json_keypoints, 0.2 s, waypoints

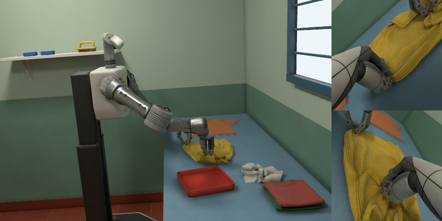R 563 -160 829, 2 3 -100, 48 88 3, 0, tips 18 46 132, 25 61 135, 6 60 134, -11 57 131. L 459 76 817, 5 0 -100, -99 11 -5, 0, tips 18 -46 132, 24 -60 134, 6 -60 134, -11 -58 131. Base. Camera 363 -1894 1482, 0 98 -22, 100 -1 -7
{"right": {"points": [561.0, -163.3, 948.5, 558.6, -168.9, 828.2, 568.2, -151.3, 828.8], "thumb": [18.0, 46.0, 132.1], "index": [24.9, 60.9, 135.2], "middle": [6.5, 59.9, 133.8], "ring": [-11.3, 56.9, 131.1]}, "left": {"points": [452.5, 76.5, 936.4, 449.0, 77.1, 816.0, 468.9, 74.9, 817.1], "thumb": [18.0, -45.8, 131.6], "index": [24.2, -60.2, 134.4], "middle": [6.3, -59.5, 133.6], "ring": [-10.9, -58.1, 131.4]}, "base": [0.0, 0.0, 0.000]}

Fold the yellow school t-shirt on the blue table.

{"right": {"points": [559.4, -165.9, 966.4, 556.9, -170.5, 846.1, 566.3, -152.8, 846.9], "thumb": [18.0, 56.0, 128.1], "index": [22.9, 52.3, 131.8], "middle": [6.5, 56.9, 132.8], "ring": [-11.3, 55.9, 131.1]}, "left": {"points": [452.3, 75.9, 940.7, 447.8, 76.5, 820.3, 467.8, 74.3, 821.2], "thumb": [18.0, -55.0, 128.4], "index": [23.3, -53.5, 132.1], "middle": [6.3, -57.5, 133.6], "ring": [-10.9, -58.0, 131.4]}, "base": [0.0, 0.0, 0.001]}
